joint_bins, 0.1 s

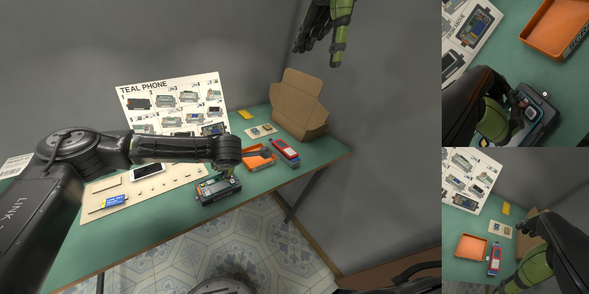R joints -13 134 53 94 -64 83 -142, 421 -257 419, 0 0 -100, 100 0 0, 96, tips 15 -12 123, 21 106 124, 4 106 125, -13 107 122, -28 104 102. L joints 91 4 -96 99 60 -86 94, 432 -91 37, -12 2 -99, -99 7 12, 0, tips 17 -37 107, 19 -52 107, 6 -44 64, -10 -42 58, -22 -41 53. Torso joints 362. Base. Head -10 42. Camera 104 -17 487, 73 -12 -67, -17 -99 0

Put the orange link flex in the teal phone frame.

128 128 128 128 128 128 128 255 128 128 128 128 128 128 128 128 128 128 128 128 128 128 128 128 128 128 128 128 128 128 0 128 128 128 128 128 128 128 128 128 128 128 128 128 128 128 128 128 128 128 128 128
